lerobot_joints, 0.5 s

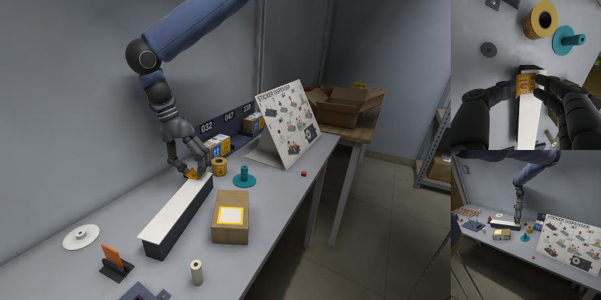R joints 84 25 -119 70 -72 20 -43, 780 -231 78, -34 2 -94, -94 4 35, 31, tips 0 -27 177, 15 26 178, -15 26 178. Torso joints 911. Base. Camera 487 318 458, 28 -85 -45, -95 -30 -3
{"j1.pos": 83.7, "j2.pos": 25.1, "j3.pos": -118.7, "j4.pos": 69.9, "j5.pos": -71.7, "j6.pos": 20.0, "j7.pos": -42.8, "grip.pos": 20, "thumb_x.pos": 0.0, "thumb_y.pos": -27.1, "thumb_z.pos": 176.7, "index_x.pos": 15.2, "index_y.pos": 26.3, "index_z.pos": 178.1, "middle_x.pos": -15.2, "middle_y.pos": 26.2, "middle_z.pos": 177.9, "t1.pos": 910.7, "forward.pos": 0.0, "left.pos": 0.0, "turn_left.pos": 0.0}

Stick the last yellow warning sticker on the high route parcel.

{"j1.pos": 83.9, "j2.pos": 24.6, "j3.pos": -118.8, "j4.pos": 68.8, "j5.pos": -72.0, "j6.pos": 20.5, "j7.pos": -43.4, "grip.pos": 9, "thumb_x.pos": 0.0, "thumb_y.pos": -17.7, "thumb_z.pos": 176.7, "index_x.pos": 15.2, "index_y.pos": 17.0, "index_z.pos": 178.1, "middle_x.pos": -15.2, "middle_y.pos": 17.0, "middle_z.pos": 177.9, "t1.pos": 910.7, "forward.pos": 0.0, "left.pos": 0.0, "turn_left.pos": 0.0}
